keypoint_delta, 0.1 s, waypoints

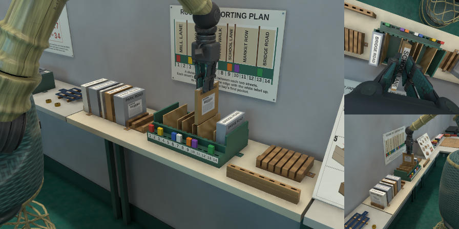R 102 354 1046, -1 100 0, -77 -1 64, 13. Base. Camera 585, -1 40 92, 100 3 0

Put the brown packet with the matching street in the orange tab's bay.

R500505500497500503504500496 B500500500
